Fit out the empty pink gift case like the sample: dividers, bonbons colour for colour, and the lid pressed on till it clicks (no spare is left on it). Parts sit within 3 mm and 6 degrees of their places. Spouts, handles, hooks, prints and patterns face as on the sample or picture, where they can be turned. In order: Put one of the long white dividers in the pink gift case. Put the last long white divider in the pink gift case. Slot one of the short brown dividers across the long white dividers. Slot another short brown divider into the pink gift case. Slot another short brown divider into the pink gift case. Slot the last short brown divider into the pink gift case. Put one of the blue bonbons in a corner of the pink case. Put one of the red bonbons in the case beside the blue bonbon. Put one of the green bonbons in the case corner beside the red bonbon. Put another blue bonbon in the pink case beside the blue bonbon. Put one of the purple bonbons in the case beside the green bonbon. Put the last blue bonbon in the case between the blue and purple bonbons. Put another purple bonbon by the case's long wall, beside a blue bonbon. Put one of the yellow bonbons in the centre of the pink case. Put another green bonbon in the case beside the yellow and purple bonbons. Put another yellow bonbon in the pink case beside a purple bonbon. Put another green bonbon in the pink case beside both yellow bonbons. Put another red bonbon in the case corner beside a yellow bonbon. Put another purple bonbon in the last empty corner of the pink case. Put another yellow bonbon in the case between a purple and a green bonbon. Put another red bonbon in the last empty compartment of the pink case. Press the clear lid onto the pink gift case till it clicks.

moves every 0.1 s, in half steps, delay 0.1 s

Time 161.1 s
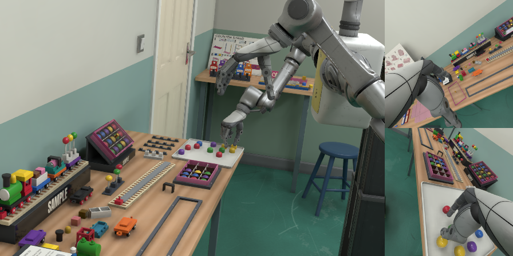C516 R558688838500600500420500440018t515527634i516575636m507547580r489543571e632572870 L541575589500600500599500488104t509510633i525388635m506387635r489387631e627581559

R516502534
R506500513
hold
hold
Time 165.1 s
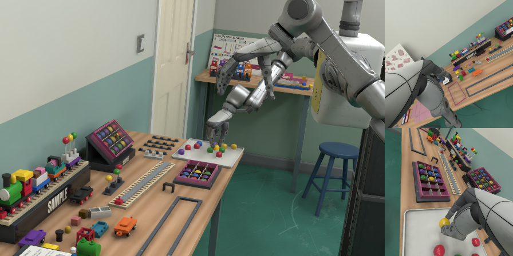C516 R536682807500600500418500443008t515532635i517566636m507548570r489545562e614584867 L540575589500600500599500488104t509510633i525388635m506387635r489387631e627582559

R442498413e434556475
R442498413501502502500e429554469
R442498413500504503500e428550464
R443500417e428548459
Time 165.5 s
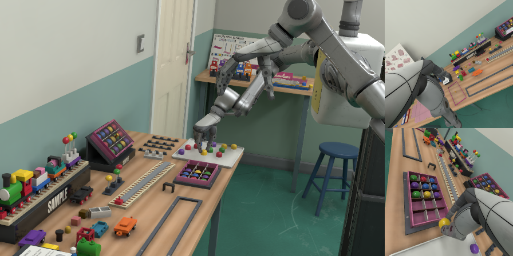C516 R523682787500600500416500446008t515532635i517566636m507548570r489545562e599596860 L540575589501600500599499488104t509510633i525388635m506387635r489387631e627582559

R451512426500502500500
R461522441500502500500t500509498m500501500r500501500
R479530466t500509498
R494532490t500509498
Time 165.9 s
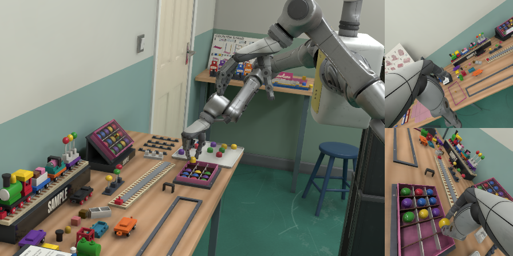C516 R514687774501600500415501447009t515532635i517566636m507548570r489546562e588605852 L540575588501600500599499488104t509510633i525388635m506387635r489387631e627582559

R503522500t500509498
Rt500509498
Rt500509498
Rt500509498
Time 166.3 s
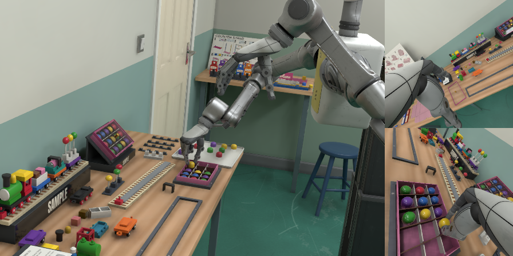C516 R514690774500600500415500447009t515532635i517566636m507548570r489546562e588608851 L541575589500600500599500488104t509510633i525388635m506387635r489387631e627582559

Rt500509498
Rt500509498
R503498503t500509498
Rt500509498
R503498503t500509498
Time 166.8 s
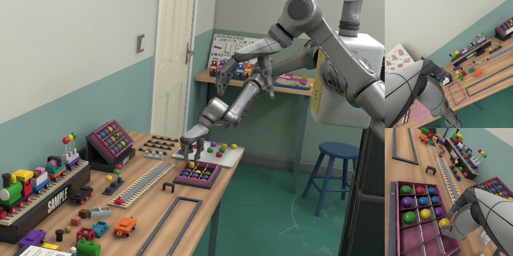C516 R514690774500600500415500447009t515532635i517566636m507548570r489546562e588608851 L540575589501600500599499488104t509510633i525388635m506387635r489387631e627582559

Rt500509498
R501498502t500509498
Rt500509498
R501500502t500509498
R498504501t500509498
R498504501t500505499i501496499
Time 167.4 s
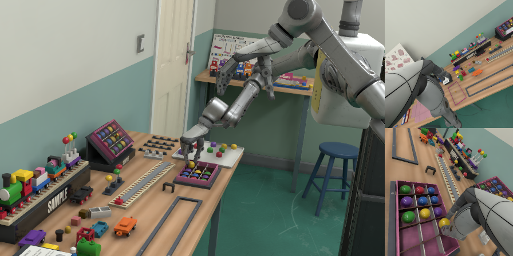C516 R513690774500600500415500447009t515532635i517566636m507548570r489546562e588608851 L540575589501600500599500488104t509510633i525388635m506387635r489387631e627582559

Rt500500499i500499500
Rt500499500i500501500
hold
Rt500499500i500501499
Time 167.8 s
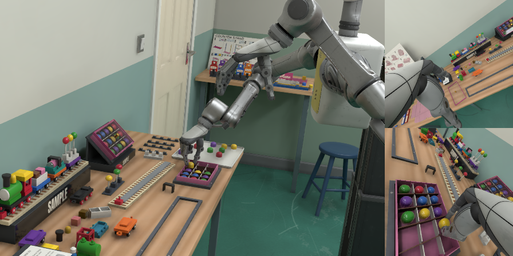C516 R513691774500600500415500447012t515530635i517567636m507548570r489546562e588608850 L540575589501600500599500488104t509510633i525388635m506387635r489387631e627582559

Ri500501500
Rt499496500i499505500
Rt499497500m500500501r500500501
Rt500499500i499505500
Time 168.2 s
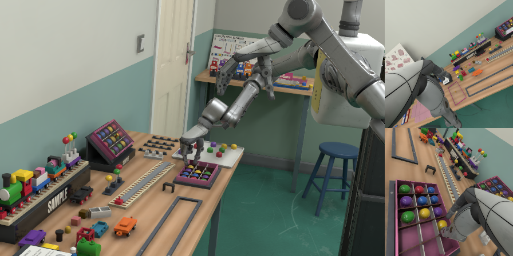C516 R513691774500600500415500447016t515527635i516569635m507548570r489546563e588608850 L540575589501600500599500488104t509510633i525388635m506387635r489387631e627582559

Ri499505500
R501492502t500499499i499507500m500499503r500499503
R503476503i500508501m500498504r500498505
R508468519t500499500i500503500m500500503r500499505
R518474545i500499500m500500502r500499505
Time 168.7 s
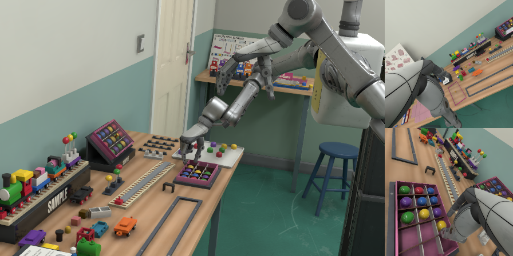C516 R513687775500600500415500447019t515526634i516577636m507547574r489544567e589605852 L540575589501600500599499488104t509510633i525388635m506387635r489387631e627582559

R527484569m500500502
R534496586500502500500m500500502
R538504594m500500502r500500501
R536506595m500500502
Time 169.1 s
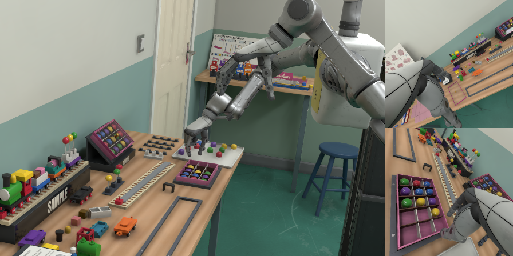C516 R519685791500600500415500447019t515526634i516576635m507547576r489543571e600596860 L541575589500600500599500488104t509510633i525388635m506387635r489387631e627582559

R535506596m500500502
R536506595m500500502
R536506595m500500502
R536506595m500500502
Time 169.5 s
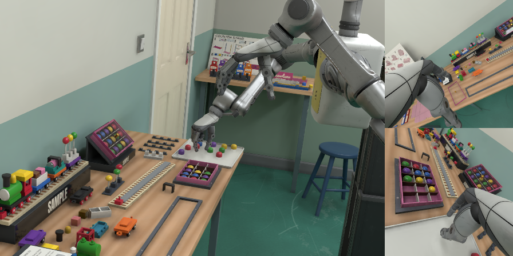C516 R526686812500600500415500447018t515526634i516575635m507547578r489544571e610587866 L540575589501600500599500488104t509510633i525388635m506387635r489387631e627582559

R535506594
R534506589
R528504573
R520502551
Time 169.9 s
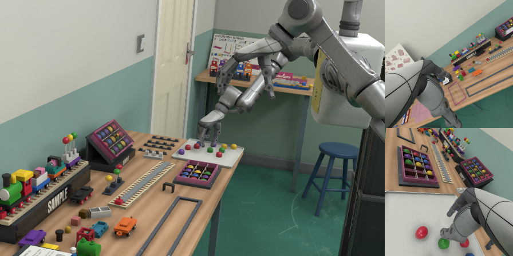C516 R533688832500600500415500447018t515526634i516575635m507547580r489544571e615578868 L541575589500600500599500488104t509510633i525388635m506387635r489387631e627582559

R513500531
hold
hold
hold
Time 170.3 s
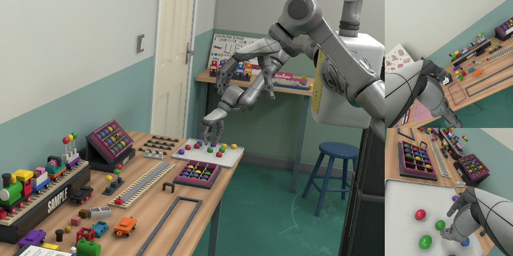C516 R535688838500600500415500447018t515526634i516575635m507547580r489544571e615576868 L540575589501600500599500488104t509510633i525388635m506387635r489387631e627582559

hold
hold
R503500497
hold
hold
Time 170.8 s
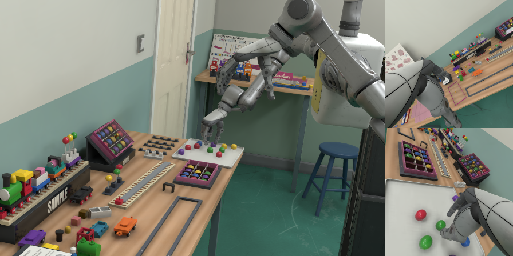C516 R535688837500600500415500447018t515526634i516575635m507547580r489544571e615577868 L540575589501600500599499488104t509510633i525388635m506387635r489387631e627582559

hold
R500512500
R499524498498500501500
R499526498
R501522502
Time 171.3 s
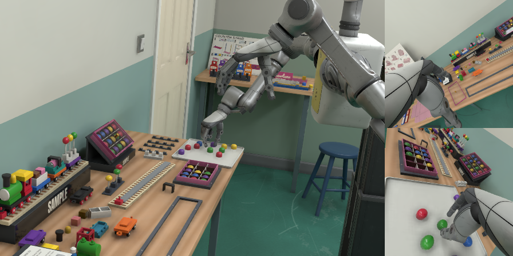C516 R535692837500600500415499447018t515526634i516575635m507547580r489544571e615580867 L540575589501600500599499488104t509510633i525388635m506387635r489387631e627582559

R501514502
hold
hold
Rt500503500i500498500
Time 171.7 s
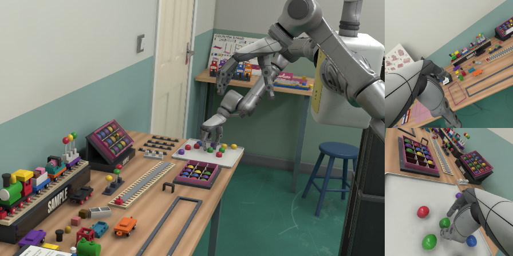C516 R535695837499600500415499447018t515526634i516575635m507547580r489544571e615582867 L540575589501600500599500488104t509510633i525388635m506387635r489387631e627582559

Rt501506500i500495500
Ri500495500
Rt501505500i500494500
Rt501505500i501494500
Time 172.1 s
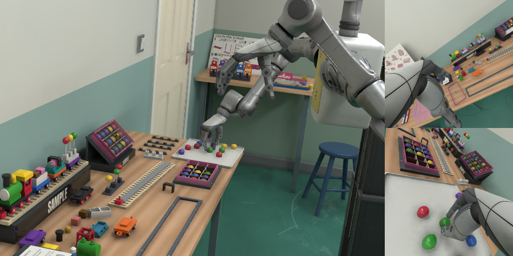C516 R535694837499600500415499447010t515532634i516571636m507547580r489544571e615582867 L540575589501600500599499488104t509510633i525388635m506387635r489387631e627582559

Rt500500499i500499500
Rt500504498i500495498m500500499r500500499
Rt501507498i501493498m500500497r500500497
R503496500i501493498m500500496
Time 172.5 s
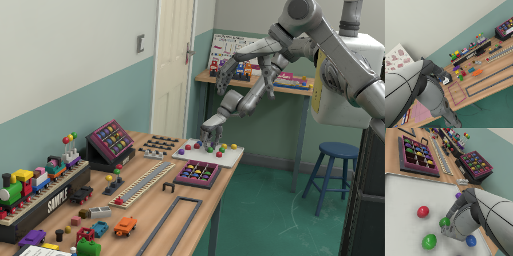C516 R535694837499600500415499447009t516533634i516568635m507547579r489544570e615582867 L540575589501600500599500488104t509510633i525388635m506387635r489387631e627582559

R503482500t501507499r500500497
R500466497m500500497r500500497
R500448487m500500497r500500497
R497440471t501507498m500500497r500500497
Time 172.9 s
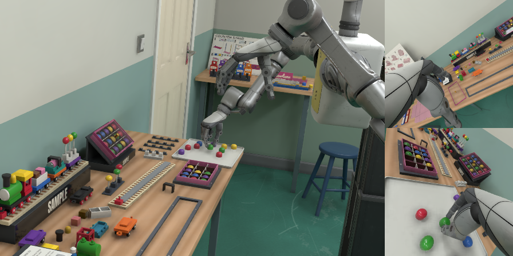C516 R534688836499600500415499448008t516533634i516568635m507547574r489544566e615577868 L540575589501600500599499488104t509510633i525388635m506387635r489387631e627582559

R490460442t501507498m500500497r500501497
R486482415e489526496
R482496402t500506498m500501497r500501498e478542493
R480498399
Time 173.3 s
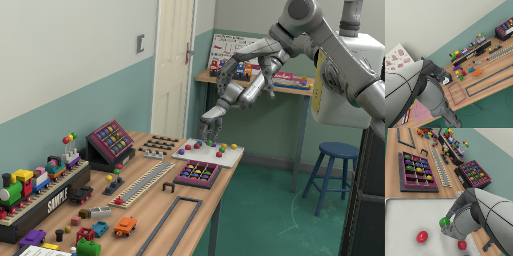C516 R531682820500600500415500448008t516534634i516568635m507547571r489545563e614580867 L541575589501600500599499488104t509510633i525388635m506387635r489387631e627581559

R483498399
R483498399
R483498399
R481498398
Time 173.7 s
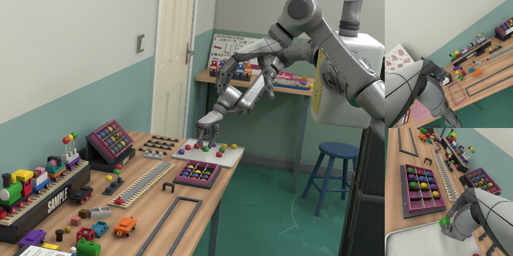C516 R527682797500600500415500448008t516533634i516568635m507548570r489545562e606592864 L540575589501600500599499488104t509510633i525388635m506387635r489387631e627581559

R481496398
R482500402
R485514418e453552464
R491528440e463548466
